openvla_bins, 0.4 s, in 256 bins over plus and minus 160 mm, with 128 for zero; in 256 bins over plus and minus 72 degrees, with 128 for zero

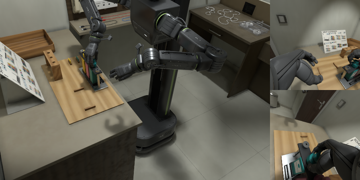R -237 -154 1265, -4 74 67, -39 61 -69, 27, tips 13 19 104, 20 59 105, 5 59 105, -8 34 55, -18 32 50. L -84 -79 1047, -37 18 91, 85 -32 41, 36, tips 12 -15 104, 20 -63 106, 5 -63 106, -9 -34 56, -18 -33 50. Base. Camera 1698, 4 -75 -66

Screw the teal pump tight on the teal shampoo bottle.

128 129 129 125 184 178 30 128 136 124 128 123 127 128 123 127 128 128 127 129 128 127 128 128 128 128 128 128 113 128 128 128 128 128 128 128 128 128 128 128 128 128 128 128 128 128 128
